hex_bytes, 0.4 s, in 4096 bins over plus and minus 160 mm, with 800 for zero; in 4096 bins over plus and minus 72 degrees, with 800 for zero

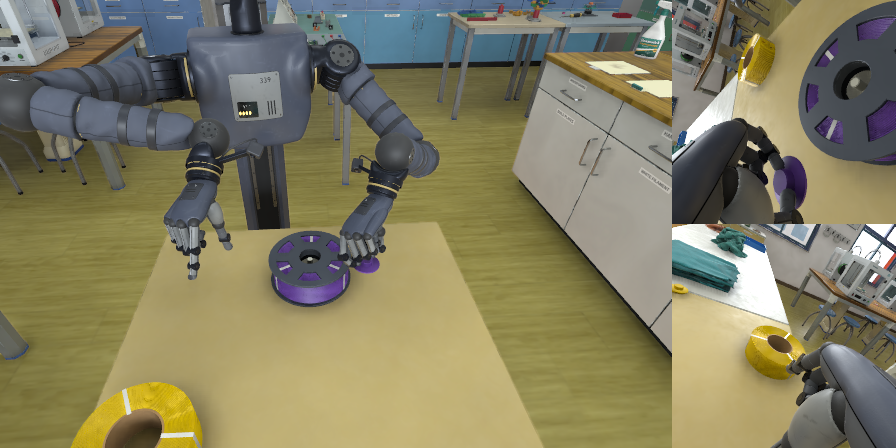R -220 469 507, 14 94 -31, -28 -26 -92, 70, tips 15 -12 123, 16 102 125, 6 43 74, -10 40 66, -21 39 59. L 62 526 555, 21 94 -28, 79 0 61, 12, tips 17 -28 107, 18 -64 108, 6 -45 64, -10 -42 56, -22 -42 51. Base. Camera 621, 0 61 79, 100 -1 0

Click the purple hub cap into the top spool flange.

80080080080080080045D800800800800800800800800800800800800800800800B7263C6E383E7FF8A1E938008308017FC7E380C80080080080180381180880080E800800800
